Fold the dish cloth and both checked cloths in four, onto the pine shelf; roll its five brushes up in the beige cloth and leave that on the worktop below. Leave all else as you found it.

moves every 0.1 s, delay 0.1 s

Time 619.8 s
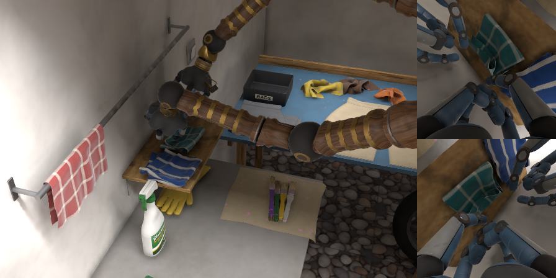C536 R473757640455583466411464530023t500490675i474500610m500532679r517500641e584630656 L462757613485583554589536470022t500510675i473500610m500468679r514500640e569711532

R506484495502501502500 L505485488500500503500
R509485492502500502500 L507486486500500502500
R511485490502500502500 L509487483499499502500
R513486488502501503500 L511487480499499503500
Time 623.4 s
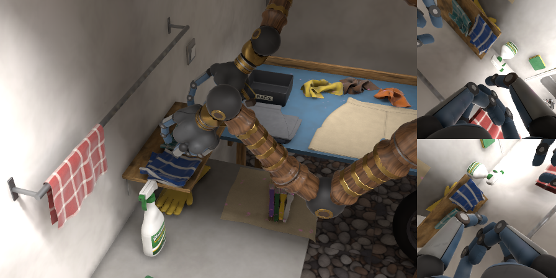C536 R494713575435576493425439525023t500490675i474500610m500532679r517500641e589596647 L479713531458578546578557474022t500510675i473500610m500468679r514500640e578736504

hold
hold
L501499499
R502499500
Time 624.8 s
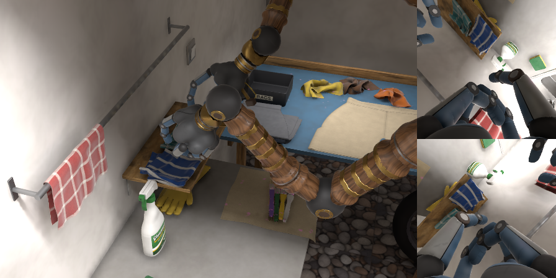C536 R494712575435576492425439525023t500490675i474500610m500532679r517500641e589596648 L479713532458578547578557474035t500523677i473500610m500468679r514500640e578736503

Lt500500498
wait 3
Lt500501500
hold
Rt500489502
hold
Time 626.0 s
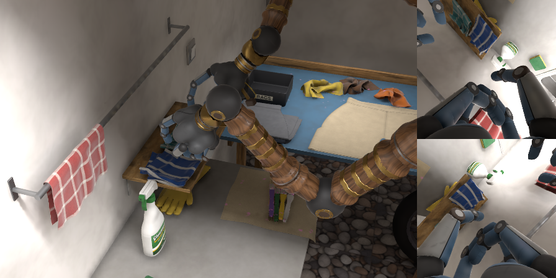C536 R494712575435576492425439525036t500477678i474500610m500532679r517500641e589596648 L479713532458578547578557474040t500528675i473500610m500468679r514500640e578736503

Rt500499498
Rt500502497
hold
hold
R499496494e496508501 L498495494e490501486
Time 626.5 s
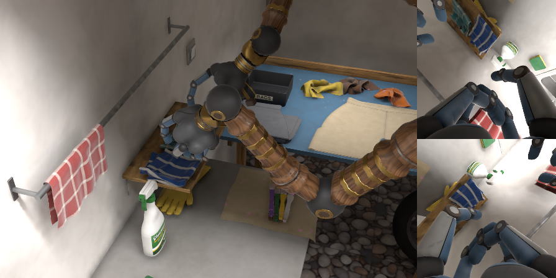C536 R494712575435576492425439525040t500472675i474500610m500532679r517500641e589596648 L479713532458578547578557474040t500528675i473500610m500468679r514500640e578736503

R496492488e494514502 L495491488500500501500e483502471
R493490485501501500500e492515501 L494491484e481501466
R492489483e491515499 L493490483e482499467
R492489481e490516498 L492489481501500501500e481497469
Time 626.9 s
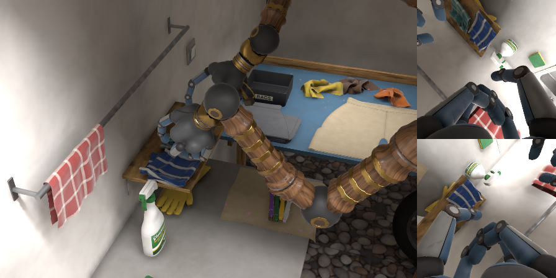C536 R492710572435576493425439525040t500473675i474500610m500532679r517500641e587600648 L477711529458578546577558474040t500528675i473500610m500468679r514500640e572736493

R491487480e489517496 L491487480e481495470
R489486479501500501500e487522496 L489486479501500501500e480493472
R487485478e485522493 L487485477501500502500e480491474
R485485476e484511485 L485485476e481490477
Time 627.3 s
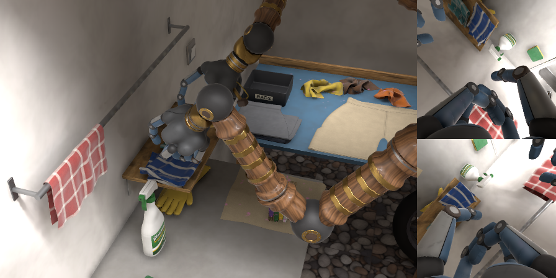C536 R487704563435576494425438525040t500473675i474500610m500532679r517500641e583607647 L472705519456577546577559474040t500528675i473500610m500468679r514500640e564734480

R483484476500501501500e483501478 L483484475e481487481
R482484474501501501500e483498475 L482484474500500502500e482487484
R481484474e483499473 L482484474e482487486
R480484474e484500474 L481485475500500502500
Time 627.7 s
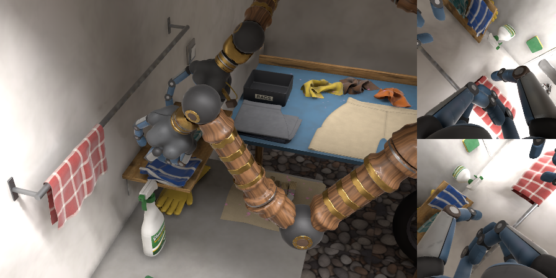C536 R479698552435576495426438525040t500473675i474500610m500532679r517500641e576608639 L464698509455576546576560474040t500528675i473500610m500468679r514500640e556730471

R480485475e484501473 L479485475500499502500
R480487476501501501500e484503472 L479486476500499502500
R479487476e484505471 L479487477
R478488476e485506471 L479488478500499502500
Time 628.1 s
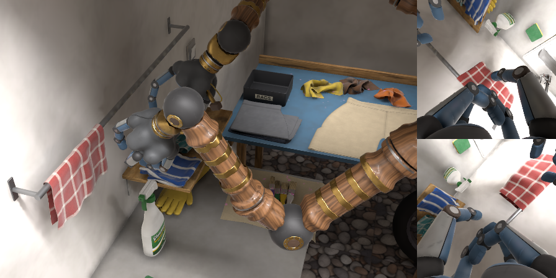C536 R469692541435576497426437525040t500473675i474500610m500532679r517500641e569607627 L454692497453575546574562475040t500528675i473500610m500468679r514500640e549723466

R478489478e486506471 L478488478
R478490480501501501500 L477490479
R477490481 L476490481
R476491482 L476491483499499501500
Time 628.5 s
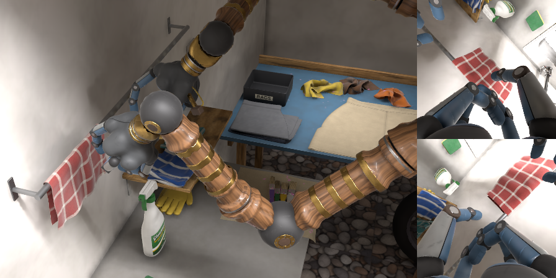C536 R457687530435576498426437525040t500473675i474500610m500532679r517500641e563609614 L443688487452575546574563475040t500528675i473500610m500468679r514500640e542717462

R477492484501500501500e489510471 L477491485
R478493486e490509471 L478493486
R480493487500501501500e491511472 L480493487500499502500
R481494489500501501500e492512473 L481494489
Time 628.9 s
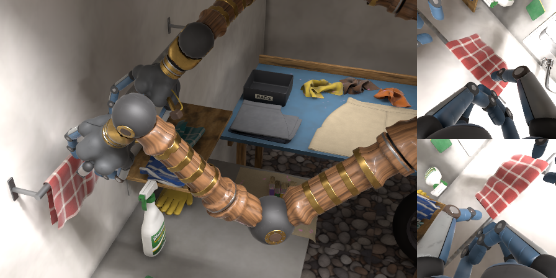C536 R446684523435576499426437524040t500473675i474500610m500532679r517500641e559612602 L431685479452575545574563475040t500528675i473500610m500468679r514500640e536708458

R483495490 L483495490
R485496492501500501500 L485495492
R487497494 L487496494
R492497496 L492497496
